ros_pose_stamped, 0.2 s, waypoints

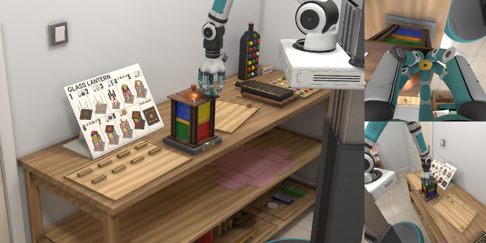R 402 -228 224, -1 0 -100, -7 100 0, 19, tips 0 -18 146, 16 -6 146, 10 15 146, -10 14 146, -16 -5 146. Base. Camera 449 1872 988, 3 -92 -39, -100 -4 1
pose: {position: {x: 0.4023, y: -0.2284, z: 0.2242}, orientation: {x: 0.035, y: -0.999, z: -0.001, w: 0.003}}
gripper: {position: 0.0192}
thumb: {thumb_x: 0.0000, thumb_y: -0.0178, thumb_z: 0.1456}
index: {index_x: 0.0163, index_y: -0.0056, index_z: 0.1455}
middle: {middle_x: 0.0103, middle_y: 0.0146, middle_z: 0.1458}
ring: {ring_x: -0.0098, ring_y: 0.0141, ring_z: 0.1462}
little: {little_x: -0.0163, little_y: -0.0050, little_z: 0.1459}
base: {forward: 0.0000, left: 0.0000, turn_left: 0.000}

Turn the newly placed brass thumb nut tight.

pose: {position: {x: 0.4024, y: -0.2285, z: 0.2254}, orientation: {x: -0.195, y: -0.981, z: -0.001, w: 0.003}}
gripper: {position: 0.0044}
thumb: {thumb_x: 0.0000, thumb_y: -0.0089, thumb_z: 0.1406}
index: {index_x: 0.0036, index_y: -0.0016, index_z: 0.1384}
middle: {middle_x: 0.0021, middle_y: 0.0027, middle_z: 0.1386}
ring: {ring_x: -0.0020, ring_y: 0.0016, ring_z: 0.1380}
little: {little_x: -0.0034, little_y: -0.0006, little_z: 0.1387}
base: {forward: 0.0000, left: -0.0001, turn_left: 0.000}
